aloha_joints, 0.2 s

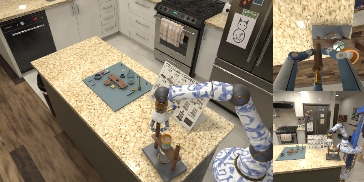R joints -12 30 27 77 -13 76 -98, 501 261 217, 0 1 -100, -74 67 1, 22, tips 0 -18 146, 16 8 146, -19 9 147. Torso joints 590. Base. Camera 51 837 1163, 54 -50 -68, -68 -73 0
[-0.216, 0.521, 0.476, 1.344, -0.231, 1.326, -1.714, 0.16, 0.000, -0.018, 0.146, 0.016, 0.008, 0.146, -0.019, 0.009, 0.147, 0.590, 0.000, 0.000, 0.000]

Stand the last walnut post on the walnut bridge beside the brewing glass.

[-0.216, 0.521, 0.476, 1.344, -0.231, 1.326, -1.714, 0.18, 0.000, -0.019, 0.146, 0.018, 0.009, 0.146, -0.018, 0.009, 0.147, 0.590, 0.000, 0.000, 0.000]
